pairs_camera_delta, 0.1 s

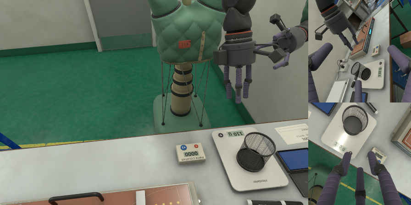R 236 -20 519, 14 93 34, -32 37 -87, 36. L 375 -167 616, -85 43 -29, -44 -29 85, 102. Camera 1328, -5 -72 -69

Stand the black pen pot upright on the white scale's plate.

done
